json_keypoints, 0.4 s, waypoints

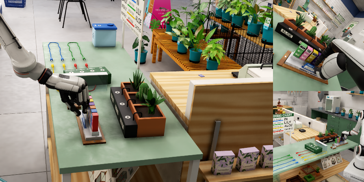R 489 -492 82, 28 -19 -94, 84 -43 34, 0, tips 21 48 176, 23 74 178, 9 64 89, -14 61 79, -30 60 72. Base. Camera -108 -1657 773, 54 73 -41, 82 -56 7
{"arm": {"points": [455.0, -469.1, 194.4, 480.5, -487.6, 78.1, 497.3, -496.2, 84.9], "thumb": [20.6, 47.8, 176.4], "index": [23.4, 74.4, 178.1], "middle": [9.2, 63.6, 88.9], "ring": [-14.0, 61.4, 79.5], "little": [-30.1, 59.7, 71.9]}, "base": [0.0, 0.0, 0.000]}

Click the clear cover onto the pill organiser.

{"arm": {"points": [478.3, -418.9, 265.7, 486.4, -468.3, 156.2, 504.4, -474.6, 162.2], "thumb": [21.2, 47.3, 176.5], "index": [23.4, 73.2, 178.2], "middle": [9.2, 63.6, 88.8], "ring": [-14.2, 61.7, 79.1], "little": [-29.2, 59.7, 72.0]}, "base": [0.0, 0.2, 0.000]}
